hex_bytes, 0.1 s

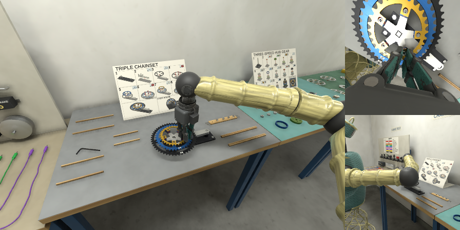R 54 447 467, 1 100 1, 77 -1 64, 10. Base. Camera 1383, 0 59 81, 100 0 0

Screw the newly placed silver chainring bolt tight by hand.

7FC7F48017FE800939FFB800800800
